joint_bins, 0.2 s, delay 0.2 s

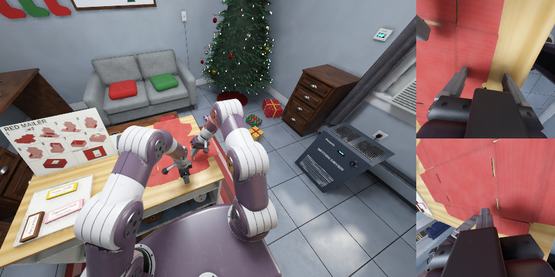R joints 5 41 24 85 49 45 -45, 490 -110 846, 0 54 -84, 0 -84 -54, 0. L joints -34 38 22 95 -1 23 -55, 395 -33 810, 2 0 -100, -100 1 -2, 81. Torso joints 671. Base. Head -21 49. Camera 15 -29 1543, 61 -23 -76, -36 -93 0

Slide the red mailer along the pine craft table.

128 128 129 128 129 127 127 0 126 126 129 130 128 126 130 217 128 128 128 128 128 128
